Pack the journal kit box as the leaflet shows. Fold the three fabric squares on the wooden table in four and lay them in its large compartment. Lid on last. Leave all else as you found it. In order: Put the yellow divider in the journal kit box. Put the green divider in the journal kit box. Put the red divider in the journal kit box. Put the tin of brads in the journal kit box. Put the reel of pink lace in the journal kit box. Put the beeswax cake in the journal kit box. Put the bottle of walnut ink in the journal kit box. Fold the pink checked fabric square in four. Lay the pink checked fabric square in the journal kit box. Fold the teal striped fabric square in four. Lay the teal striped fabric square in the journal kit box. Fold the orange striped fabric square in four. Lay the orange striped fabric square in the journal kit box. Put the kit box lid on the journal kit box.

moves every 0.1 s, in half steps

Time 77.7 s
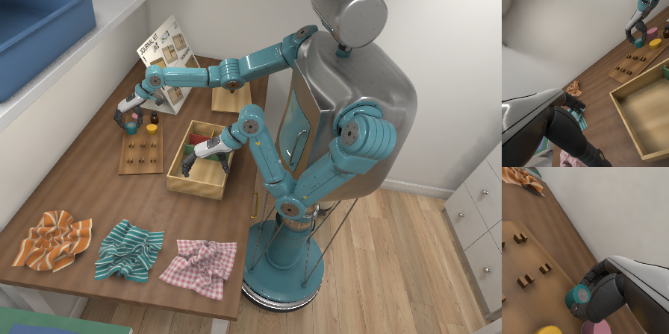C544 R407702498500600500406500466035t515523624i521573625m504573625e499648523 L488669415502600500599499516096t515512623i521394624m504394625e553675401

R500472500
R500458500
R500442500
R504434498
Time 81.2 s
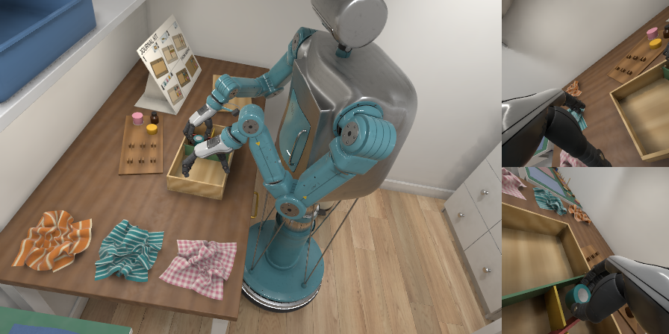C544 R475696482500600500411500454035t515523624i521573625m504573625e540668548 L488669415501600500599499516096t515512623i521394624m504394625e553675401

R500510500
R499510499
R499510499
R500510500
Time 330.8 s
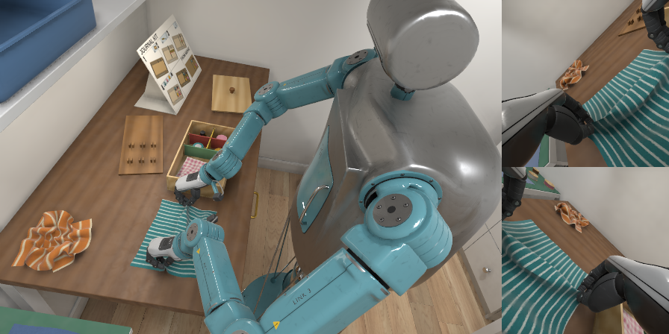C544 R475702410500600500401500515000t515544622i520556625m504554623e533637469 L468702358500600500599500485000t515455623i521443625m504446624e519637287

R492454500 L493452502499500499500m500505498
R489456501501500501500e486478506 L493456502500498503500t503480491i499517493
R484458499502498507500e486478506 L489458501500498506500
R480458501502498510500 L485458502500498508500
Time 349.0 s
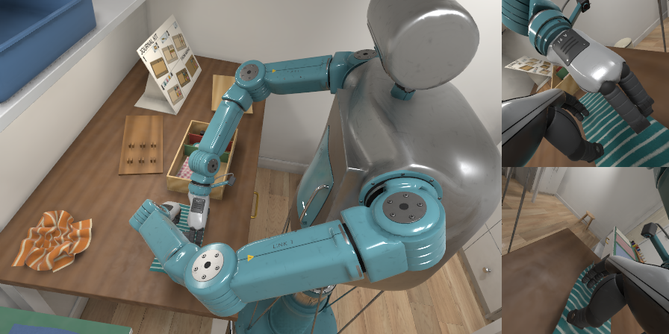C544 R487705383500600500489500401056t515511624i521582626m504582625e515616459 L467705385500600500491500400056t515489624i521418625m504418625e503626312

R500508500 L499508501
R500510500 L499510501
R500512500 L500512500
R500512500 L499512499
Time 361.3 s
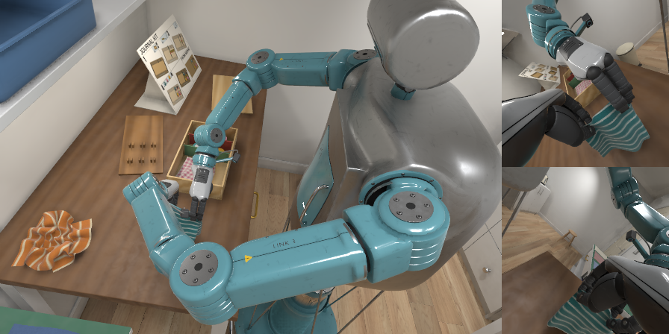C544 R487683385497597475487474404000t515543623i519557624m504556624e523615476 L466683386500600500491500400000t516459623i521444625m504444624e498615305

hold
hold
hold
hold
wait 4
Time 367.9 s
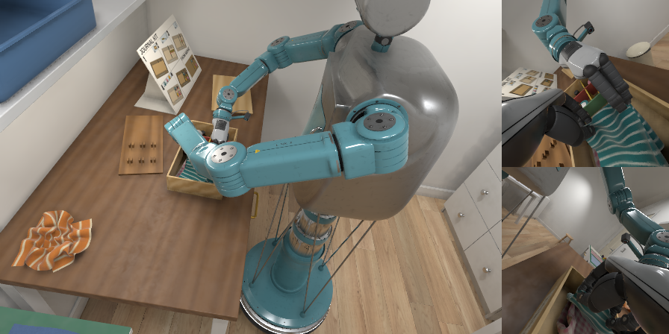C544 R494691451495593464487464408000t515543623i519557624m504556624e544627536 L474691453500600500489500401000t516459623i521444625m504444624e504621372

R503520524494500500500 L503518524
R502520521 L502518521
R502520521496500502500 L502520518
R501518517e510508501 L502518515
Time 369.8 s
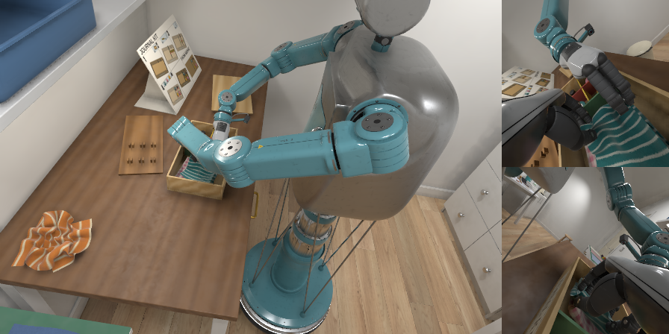C544 R495698458494593463486462408015t515533624i521562625m504563625e547631536 L475699460501600500488500401015t515468624i521438625m504437625e507625382

Rt500495500 Lt500504501i500497501
Rt500499500
hold
Li500501500m500501500
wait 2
R501498501 L500498503
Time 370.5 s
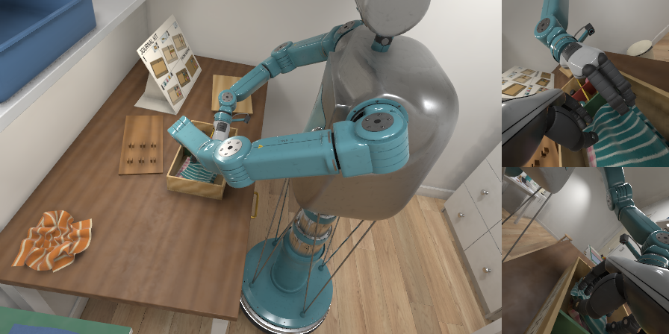C544 R495699458494593463486462408019t515530624i521563625m504564625e548631536 L475698459500600500489500401018t515470625i521437626m504437625e507625382

R500496503503500500500 L502496504
R500492506 L502490507
R502488510506500500500 L502486510
R501484514510498498500 L501482514
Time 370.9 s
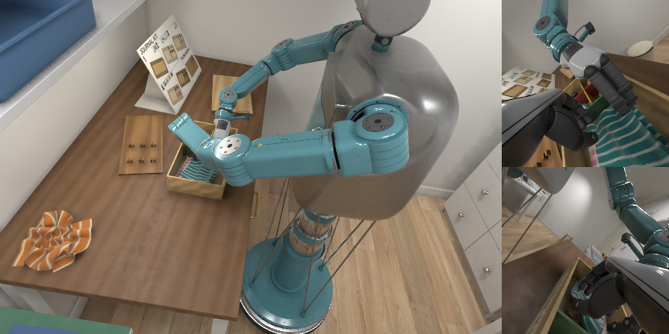C544 R495697459495594466486466407019t515530624i521563625m504564625e547629538 L475696461500600500489500401018t515470625i521437626m504437625e507624382

R501478514515498498500 L502480515e492484506
R500474508517500496500 L502476513e490480499
R500472503517502496500 L500472506
R500470497515500498500 L500472497
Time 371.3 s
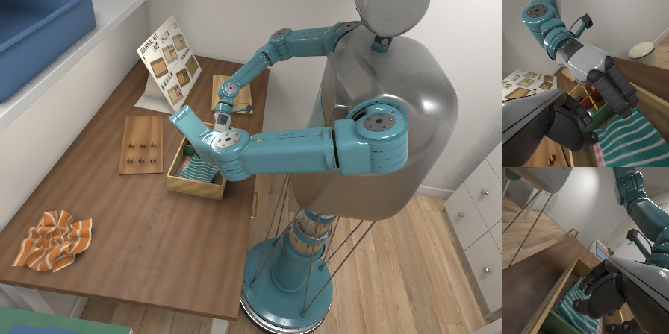C544 R495691461497597478485477404019t515530624i521564625m504564625e544620541 L475691463500600500489500401018t515470625i521437626m504437625e505620382

R500470492515500498500 L500472492
R498472485513500498500 L498474487
R496474480511500499500e470464489 L496474483
R498476479510500498500e470466486 L499476480500500500500
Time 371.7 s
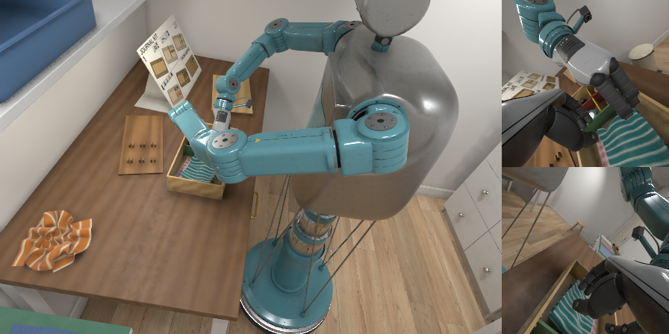C544 R495685458497599487485486402019t515530624i521564625m504564625e538613540 L475685460500600500489500401018t515470625i521437626m504437625e503617378

R499476477510500498500 L500476479
R499478477510500498500 L499478477
R499476477510498498500 L498478479
R499478477510498498500 L498478482
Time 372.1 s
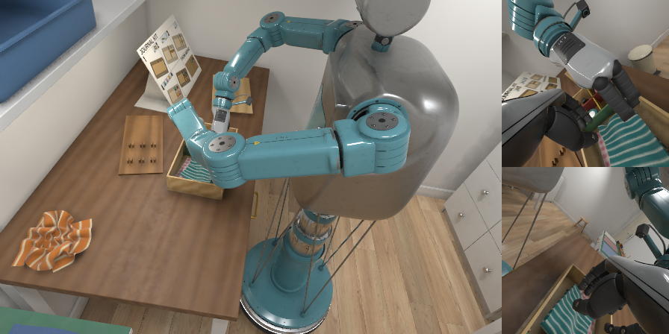C544 R494681454499600494486494401019t515530624i521564625m504564625e532607537 L475680456500600500489500401018t515470625i521437626m504437625e501615372

R498478479510500498500 L498478482
R498480482507500498500 L499482483
R498486487506500500500 L499486486500500500500
R500492492 L500490492
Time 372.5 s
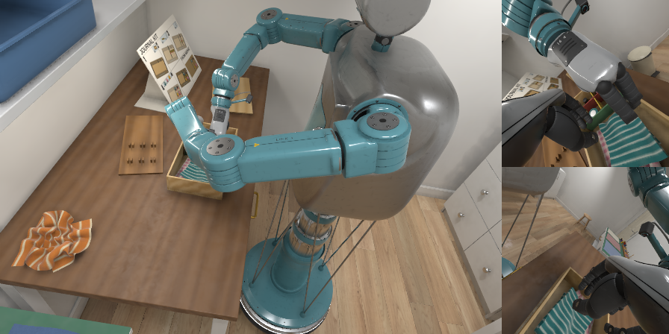C544 R494677451500600499485499401019t515530624i521564625m504564625e528603533 L474677453500600500489500401018t515470625i521437626m504437625e500613367

R500494494503500500500 L500494494
hold
hold
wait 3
R500498500500502500500t500506500i500495500m500495500 L498498496500498500500t500494500i500506500m500505500
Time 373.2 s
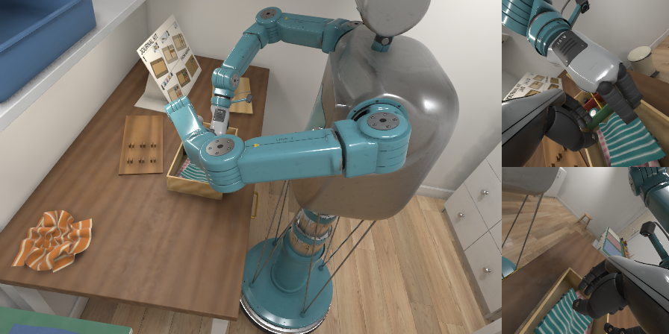C544 R494676450500600500485500401019t515530624i521564625m504564625e527602533 L474676452500600500489500401018t515470625i521437626m504437625e500612366

R499496501500506500500 L494496489500494500500
R497492503500510500500i500495500m500495500 L488492481500490500500t500494500i500506500m500505500
R496488504500514500500t500501500i500499500m500499500 L484490472500484500500t500497499i500504499m500501500
R496484507500520500500t501507498i500495499m500498499 L478486461500478500500t501490497i500508498m500503499e497480459
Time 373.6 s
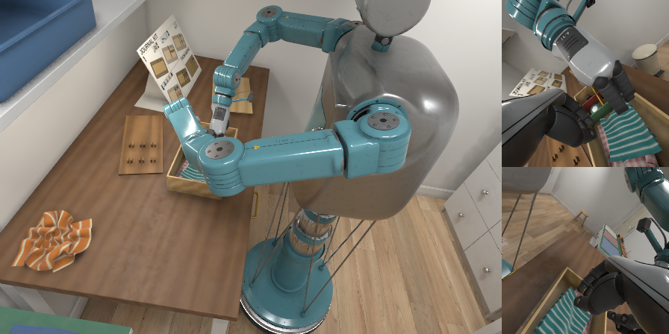C544 R494675451500600500479500402008t515535625i521558625m504558625e528601534 L472675448500600500496500400006t515464625i521444626m504442625e500611362

R495482509500524500500t500502500i500498500m500498500e506480514 L474482452500474500500t500498499i500502499m500501500
R493480510500526500500t500506498i500496499m500498499 L470480446500472500500t500494498i500504498m500503499
R492478509500526500500t501513495i499492496m500495498 L472480445500470500500t501491497i499506498m500503499
R485476508500528500500t500501500i500499500m500499500 L469478451500470500500i499506498
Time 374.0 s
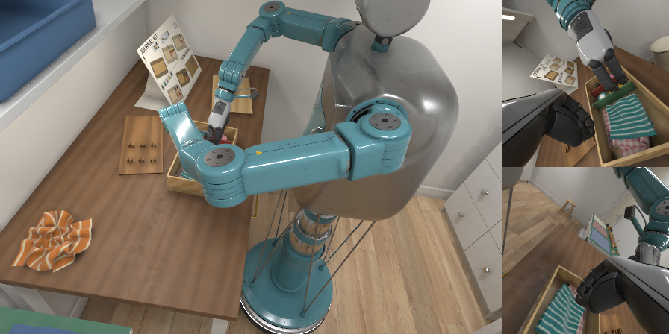C544 R492671453500600500461500408000t516542622i521554624m504556624e530598537 L466671437500600500517500401000t516458623i521448624m504445624e500606351

R476476505500528500500t501504499i500497499m500499500 L468476455500470500500t500495499i499503499m500501500
R466474502500528500500t500497501i500500501m500502501 L467474459500468500500t500505502i500497501m500498501
R456474498500530500500t500496502i500502501m500501501 L464472462500468500500
R452472497500530500500 L464472465500470500500
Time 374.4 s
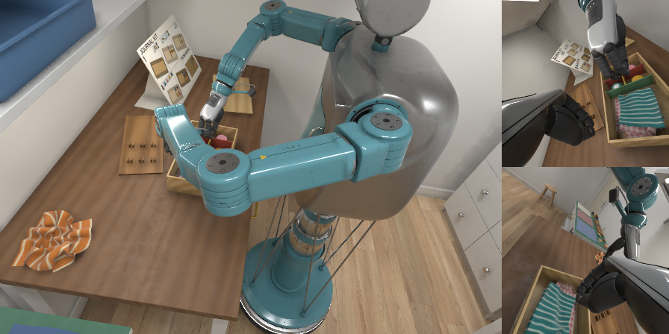C544 R485665453500600500442500419000t515541623i521555625m504556625e529597536 L459665428500600500539500408000t515460624i521445625m504445625e501602344

R452472497500528500500t500497501 L463472466500470500500e502474483
R450470498500528500500 L463472466500470500500t500501500
R452470497500530500500 L464470465500470500500
R452472497500530500500 L464472465500470500500
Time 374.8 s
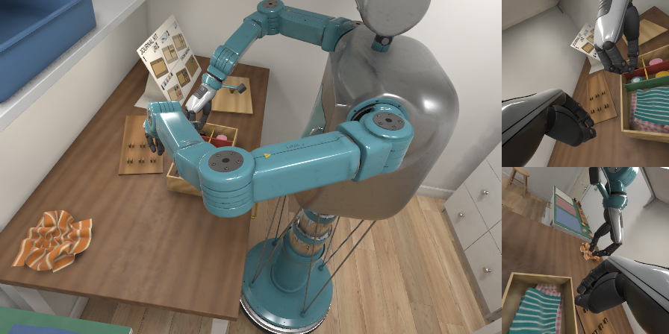C544 R475659453501600500426500433003t515538624i521556625m504556625e526595532 L451659421500600500559500419002t515462624i521445626m504444625e502597340

R452472497501528501500e482484478 L464472468500468500500
R449474497501528501500e480484474 L464474468500468500500
R446474497500530500500e480486471 L466472472500470500500
R440476494500530500500 L468474476500470500500
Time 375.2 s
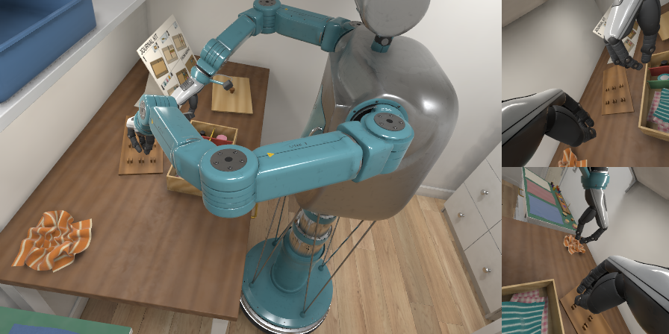C544 R464653452501600500413501450003t515538624i521556625m504556625e522592527 L443653414500600501576500435003t515462624i521445626m504444625e502594339

R434476492501530501500 L469478480500470500500
R430478491500530503500 L469478483499470501500
R430478491499530501500 L471478484497470500500
R432480492500530500500 L473478489500470500500
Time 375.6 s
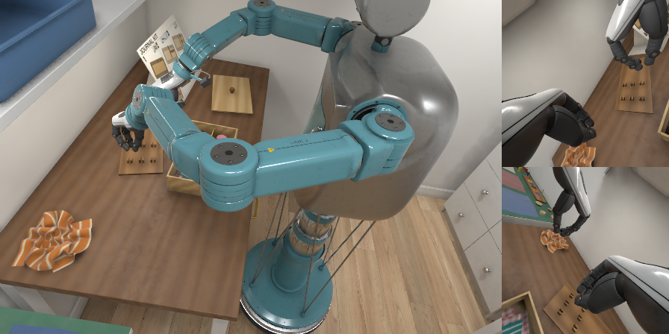C544 R449648451501600500404501471003t515538624i521556625m504556625e516591516 L437648411500600500588500453003t515462624i521445626m504444625e501592340

R436480493501528501500 L473480489500472500500
R446484494501524501500 L478484488500476500500e494484516
R456486495500518503500 L484488491500482500500
R470492497500512503500 L488490495499488501500
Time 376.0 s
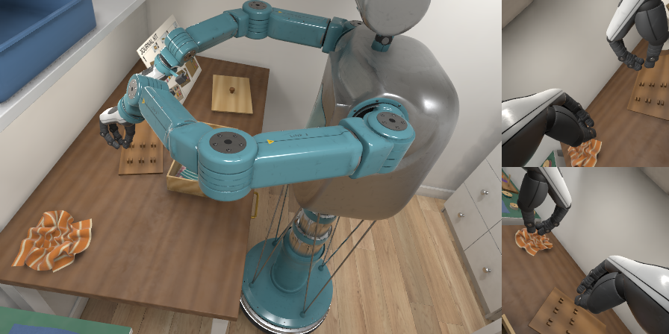C544 R438645449501600500401501489003t515538624i521556625m504556625e513590505 L432645408500600500595500470003t515462624i521445626m504444625e500589343

R483496498501508501500 L493496496499492501500
R490498499 L496498499500496500500
hold
hold
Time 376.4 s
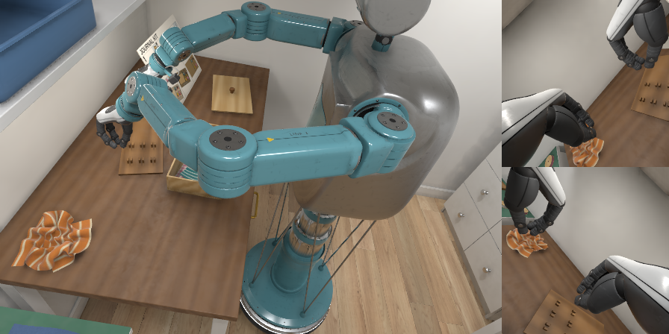C544 R435644449500600500400500492003t515538624i521556625m504556625e512590502 L431644408500600500596500473003t515462624i521445626m504444625e500589344

hold
B500504500
B500513500
B501526500
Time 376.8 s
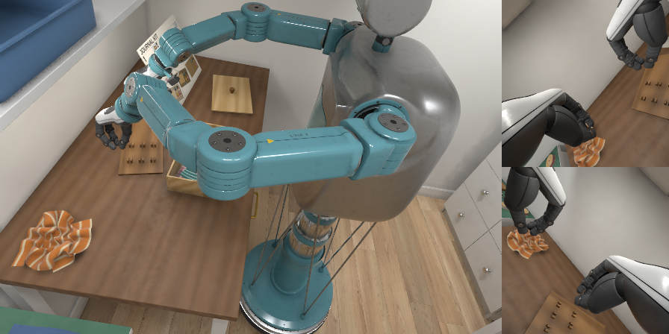C544 R435644446500600500400500492003t515538624i521556625m504556625e512590500 L431644405500600500596500473003t515462624i521445626m504444625e500589341

R501500493500500500500 B502540501
B502550501
R498500496 B502556500
B502559500
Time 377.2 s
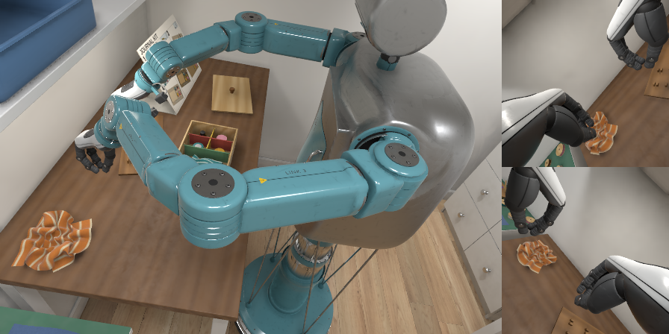C544 R431644423500600500400500492003t515538624i521556625m504556625e508590480 L427644382500600500596500473003t515462624i521445626m504444625e497589321

B502559501
B502555501
B501548500
B501537500
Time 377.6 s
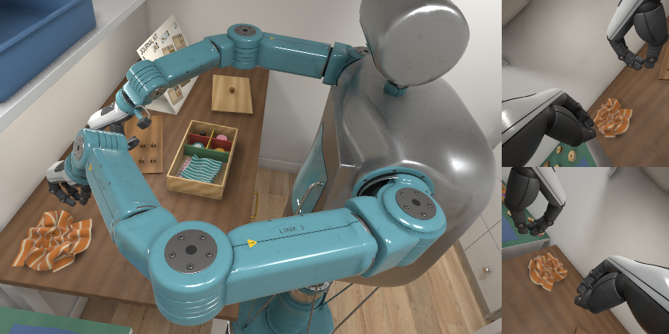C544 R428644399500600500400500492003t515538624i521556625m504556625e505590455 L424644358500600500596500474003t515462624i521445626m504444625e493589296

B501524500
B501511500
hold
hold
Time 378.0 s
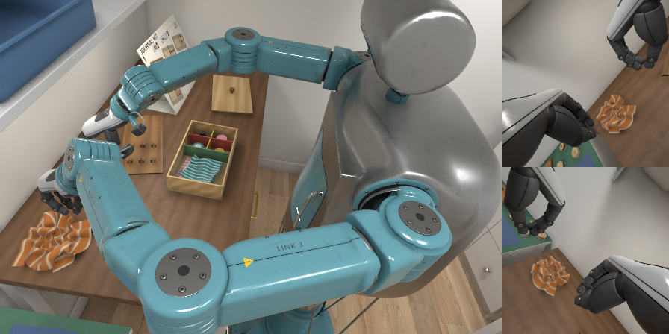C544 R427644395500600500400500492003t515538624i521556625m504556625e503590448 L423644354500600500596500474003t515462624i521445626m504444625e492589290

hold
hold
hold
hold
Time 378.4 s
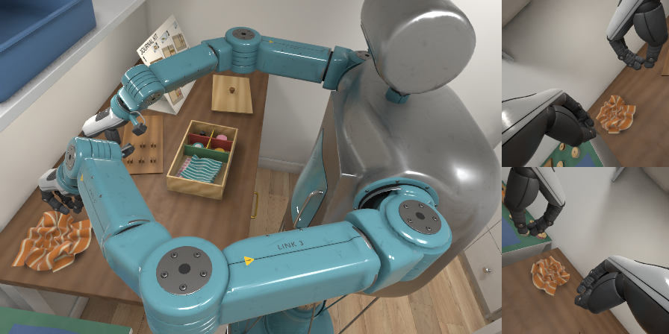C544 R427644395500600500400500492003t515538624i521556625m504556625e504590449 L423644354500600500596500474003t515462624i521445626m504444625e492589290

hold
R500502500 L500502500
R500510500e499526501 L500510500e499528499
R500524500e497554503 L500524500e497556497
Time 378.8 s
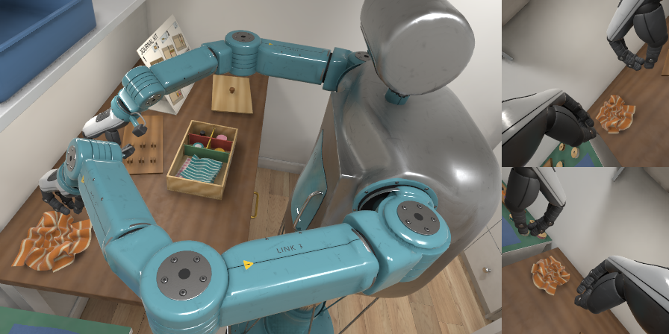C544 R427646395500600500400500492003t515538624i521556625m504556625e504592449 L423645354500600500596500474003t515462624i521445626m504444625e492591290

R499538501e496572504 L499538499e497572497
R497546500e496576502 L497546500e497576497
R500554500e496578502 L500556500e497580500
R501550499e496570502 L500550500e496572499
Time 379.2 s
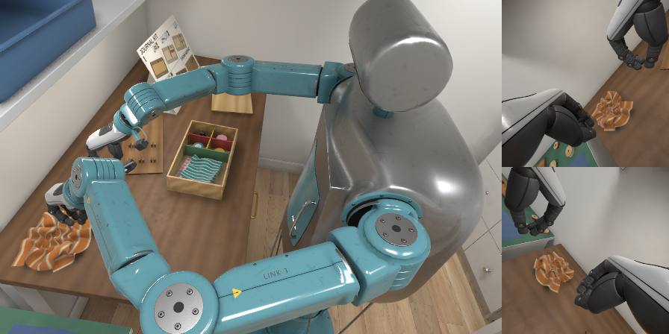C544 R427656395500600500400500492003t515538624i521556625m504556625e503608450 L423656354500600500596500474003t515462624i521445626m504444625e492607289

R500544500500500500500e494562503 L500544500e496562499
R500538500e493556502 L500538500e494556497
R500538500e493558502 L500540500e494556497
R500542500e493560502 L500542500e493558499
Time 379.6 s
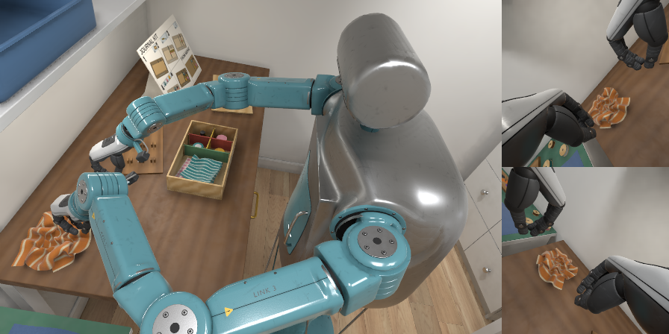C544 R427665395500600500400500492003t515538624i521556625m504556625e502621450 L423665354500600500596500474003t515462624i521445626m504444625e491620289

R499540501e493558502 L500540500499500499500e493558499
R499540501e493558502 L500540500e493558499
R500540500e493558502 L500540500e493558499
R500540500e493558502 L499540499e494560497
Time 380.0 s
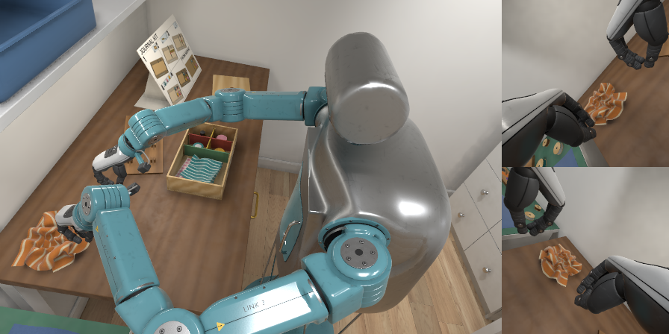C544 R427674395500600500400500492003t515538624i521556625m504556625e500634451 L423674354500600500596499474003t515462624i521445626m504444625e489632289

R500540500e492560500 L500540500e493560499
R500542500e493564499 L500542500e493564499
R500542500e493566499 L500540500e494566500
R501538499e493566496 L500538500e493566502
